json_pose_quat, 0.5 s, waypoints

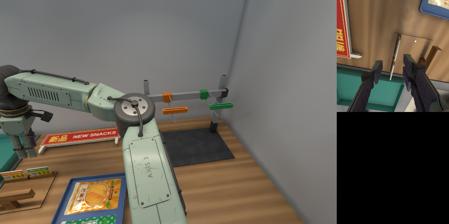R 548 539 954, -5 18 -98, -87 -48 -4, 40. Base. Head 9 33. Camera 244 13 1349, 83 12 -55, 15 -99 0
{"arm": {"position": [0.548, 0.539, 0.954], "rotation": [0.065, -0.858, 0.504, 0.068], "gripper": 0.040}, "base": [0.000, 0.000, 0.000], "head": [0.150, 0.581]}

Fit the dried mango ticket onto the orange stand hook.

{"arm": {"position": [0.520, 0.621, 0.907], "rotation": [0.075, -0.806, 0.577, 0.107]}, "head": [0.152, 0.580]}
